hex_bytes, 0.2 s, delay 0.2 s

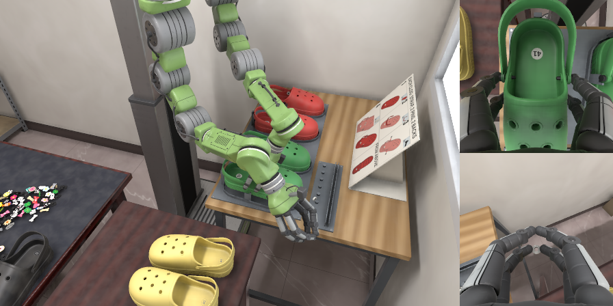R 181 740 519, 55 70 -46, -66 3 -75, 0, tips 19 -8 146, 18 5 146, -18 13 146, -18 -14 147. L 66 817 814, -33 94 11, 34 1 94, 109, tips 18 62 147, 18 -63 147, -18 -54 147, -18 53 147. Base. Camera 898, -2 66 75, 100 3 0

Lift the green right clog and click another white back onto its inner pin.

800800800800800800FFF8008008008008008008008008008008008007A98BE68E89B7707AE402800800800800800800800800800800800800800800800
